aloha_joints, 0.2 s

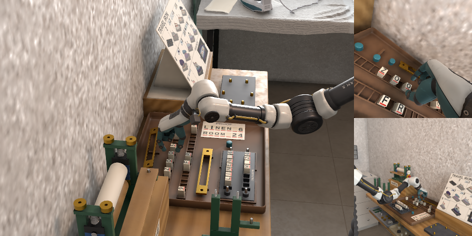R joints 36 28 70 10 -72 22, 583 -501 917, 0 1 -100, 85 -52 -1, 15, tips 15 26 124, 15 69 126, 6 43 74, -10 40 66, -22 39 60. Torso joints 374. Base. Camera 1086 721 1874, -33 -77 -54, -92 40 -1
[0.629, 0.486, 1.216, 0.178, -1.256, 0.381, 0.16, 0.015, 0.026, 0.124, 0.015, 0.069, 0.126, 0.006, 0.043, 0.074, -0.010, 0.040, 0.066, -0.022, 0.039, 0.060, 0.374, 0.000, 0.000, 0.000]

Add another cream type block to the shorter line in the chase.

[0.627, 0.480, 1.191, 0.173, -1.229, 0.379, 0.09, 0.015, 0.030, 0.125, 0.015, 0.063, 0.126, 0.006, 0.044, 0.074, -0.010, 0.040, 0.066, -0.021, 0.039, 0.060, 0.374, 0.000, 0.000, 0.000]
